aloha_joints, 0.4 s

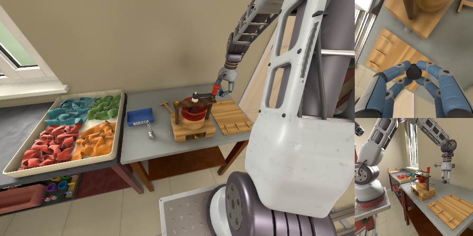R joints 21 30 100 0 50 -57, 817 -197 173, -1 0 -100, 81 59 -1, 11, tips 19 -13 146, 18 13 146, -18 10 145, -18 -10 146. Torso joints 372. Camera 304 173 583, 67 -14 -73, -21 -98 0
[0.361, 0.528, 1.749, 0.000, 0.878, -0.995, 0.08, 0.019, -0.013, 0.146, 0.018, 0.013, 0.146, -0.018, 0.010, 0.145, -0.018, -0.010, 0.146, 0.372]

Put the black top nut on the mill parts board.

[0.368, 0.652, 1.786, -0.006, 0.711, -0.484, 0.00, 0.018, -0.003, 0.142, 0.018, -0.002, 0.139, -0.018, -0.002, 0.140, -0.018, 0.001, 0.141, 0.372]
